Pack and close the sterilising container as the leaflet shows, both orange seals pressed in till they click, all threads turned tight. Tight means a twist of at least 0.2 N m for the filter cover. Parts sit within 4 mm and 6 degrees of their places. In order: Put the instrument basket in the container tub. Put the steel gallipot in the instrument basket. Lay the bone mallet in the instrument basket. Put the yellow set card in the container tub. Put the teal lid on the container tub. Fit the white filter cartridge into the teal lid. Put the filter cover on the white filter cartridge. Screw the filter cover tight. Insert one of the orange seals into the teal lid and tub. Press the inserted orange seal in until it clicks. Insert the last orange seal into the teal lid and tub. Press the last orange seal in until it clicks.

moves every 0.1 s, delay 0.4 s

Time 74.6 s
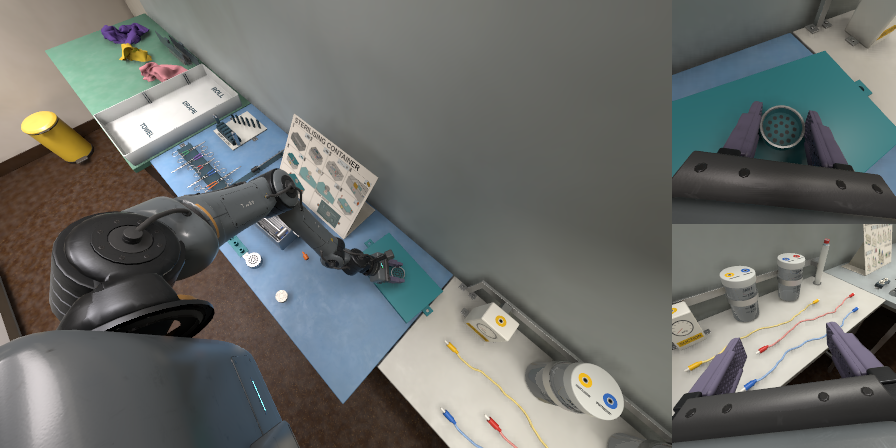C564 R570662181594535503511479403094e458622124 L560722310582557498497500400050e464620333 E557564

L456472479500499499500e471486513
L451470489500498499500
L447473501499498499500
L444480510499498500500e446484508
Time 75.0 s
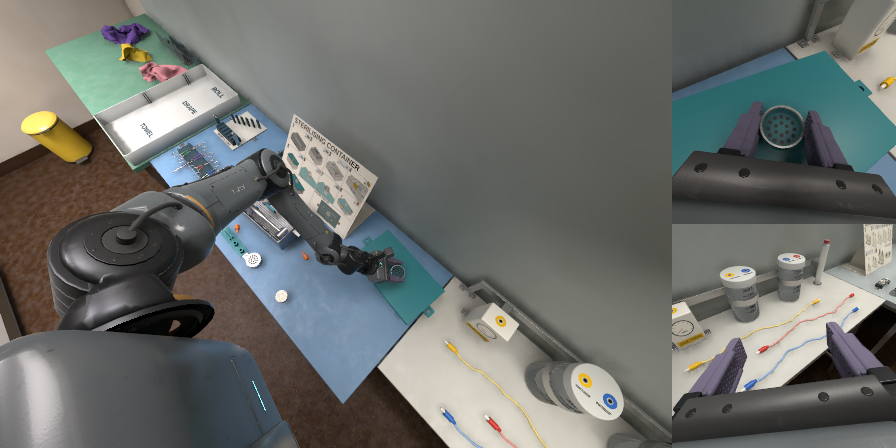C564 R571662181594535503511479403094e458622124 L555711307582557498498500400050e458614339 E557564

L443487518500498500500
L444491523500498499500
L446495528500497499500e454479498
L447498532500497500500
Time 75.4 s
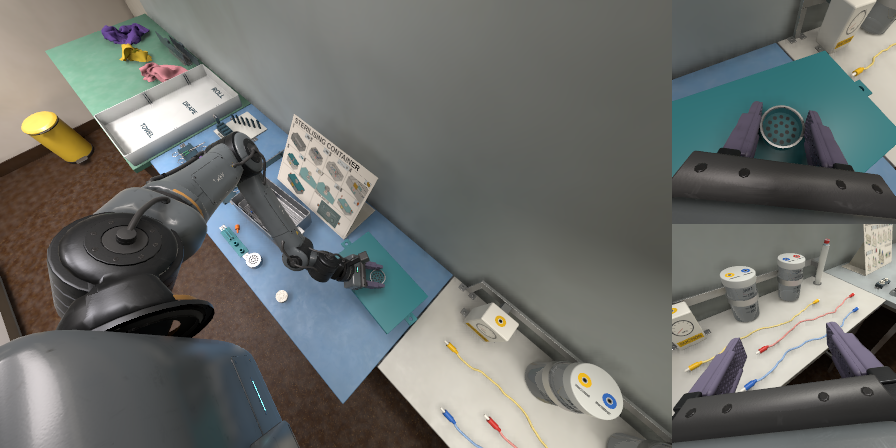C564 R571663181594535503511479403094e458622124 L530698302582557500500500400050e436605346 E557564

L449499534500497500500
L451498537500496499500
L451499539500496500500
L452499541501497500500
